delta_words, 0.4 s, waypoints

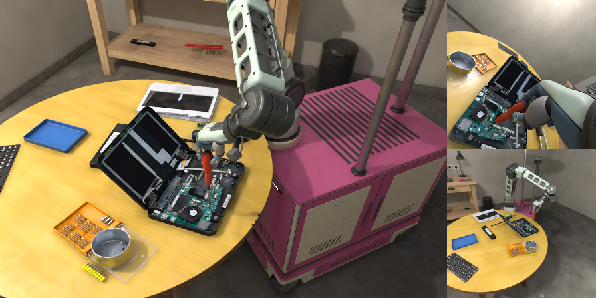R -27 567 615, -5 99 10, -84 -10 53, 3, tips 14 33 104, 16 62 108, 5 34 54, -8 32 49, -18 32 45. Camera 1523, 0 66 75, 100 0 0

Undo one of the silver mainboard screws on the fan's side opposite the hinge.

R down 2 near 1 tipaway 0 close 3t501512495i500486498r500500500l500500500
